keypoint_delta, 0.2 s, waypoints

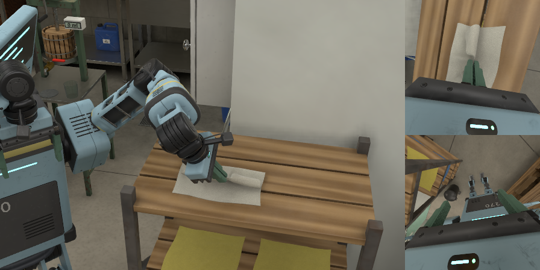R -379 654 905, 0 100 0, -84 0 -55, 110. L 53 738 972, 50 81 32, -18 45 -87, 2. Camera 2078, 0 54 84, 100 -1 0

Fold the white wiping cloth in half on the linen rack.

R501500499499501500499501500 L501501499498501497500497505
